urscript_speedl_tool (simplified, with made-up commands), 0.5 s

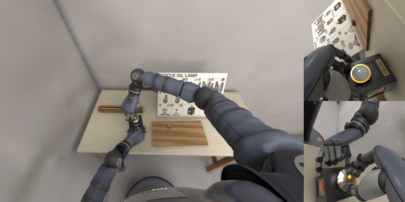R -95 548 336, -1 100 0, -42 0 -91, 16, tips 15 31 124, 24 62 125, 6 63 125, -10 40 66, -21 39 59. L -89 635 300, -17 45 88, -98 0 -19, 44, tips 14 -7 124, 14 -89 125, 6 -45 63, -10 -43 56, -22 -41 51. Camera 708, 0 78 63, 100 0 0

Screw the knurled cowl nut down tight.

right: speedl(in_tool([0.000, 0.000, 0.000, 0.00, 0.00, -0.03]), a=5)
right: rq_move(255)
right: set_thumb([0.002, 0.031, -0.010])
right: set_index([-0.001, -0.016, -0.005])
right: set_middle([0.000, -0.014, -0.005])
right: set_ring([-0.001, 0.001, -0.004])
right: set_little([-0.001, 0.000, -0.004])
left: speedl(in_tool([0.000, 0.000, 0.000, 0.00, 0.00, 0.00]), a=5)
left: rq_move(178)
left: set_thumb([0.000, 0.000, 0.000])
left: set_index([0.000, 0.000, 0.000])
left: set_middle([0.000, 0.000, 0.000])
left: set_ring([0.000, 0.000, 0.000])
left: set_little([0.000, 0.000, 0.000])
